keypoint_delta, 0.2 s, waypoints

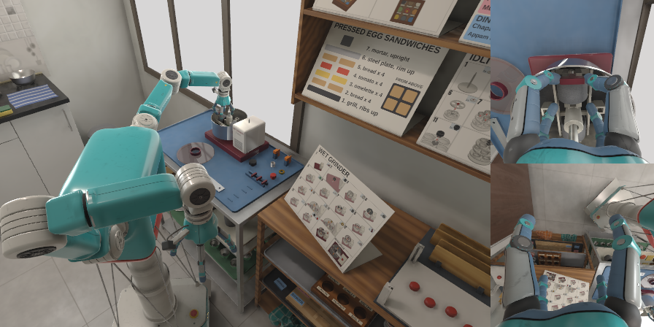R -100 640 461, 0 100 0, -7 0 100, 126, tips 0 -73 123, 72 0 123, 0 72 123, -72 0 123. L -126 891 1560, -8 99 11, 10 -10 99, 61, tips 0 31 123, 31 0 123, 0 -43 123, -42 0 123. Base. Camera 1035, 0 63 78, 100 0 0

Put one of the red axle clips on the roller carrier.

R500500500i500500500r500500500 L500502500500500495501499504t500498500i497500499m500500500r500500500 B500500500
